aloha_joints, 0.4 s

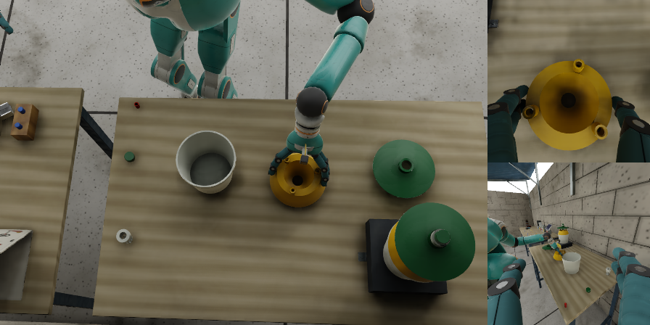R joints 21 51 19 131 123 -62 56, 345 -157 386, 20 98 -7, 98 -19 2, 126, tips 0 -75 146, 12 74 147, -12 74 147. L joints -9 57 21 113 -129 72 -69, 379 539 53, 48 11 -87, 24 -97 0, 125, tips 0 73 146, 12 -67 147, -12 -72 146. Torso joints 470. Base. Camera 769 611 1318, -27 -17 -95, -41 91 -4
[-0.156, 0.988, 0.366, 1.976, -2.256, 1.250, -1.203, 0.99, 0.000, 0.073, 0.146, 0.012, -0.067, 0.147, -0.012, -0.072, 0.146, 0.375, 0.897, 0.340, 2.291, 2.138, -1.082, 0.985, 1.00, 0.000, -0.075, 0.146, 0.012, 0.074, 0.147, -0.012, 0.074, 0.147, 0.470, 0.000, 0.000, 0.000]

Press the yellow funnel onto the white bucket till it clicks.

[-0.160, 0.999, 0.380, 1.991, -2.243, 1.265, -1.194, 0.84, 0.000, 0.052, 0.150, 0.012, -0.054, 0.150, -0.012, -0.054, 0.150, 0.374, 0.897, 0.341, 2.291, 2.139, -1.082, 0.985, 1.00, 0.000, -0.075, 0.146, 0.012, 0.074, 0.147, -0.012, 0.074, 0.147, 0.470, 0.000, 0.000, 0.000]
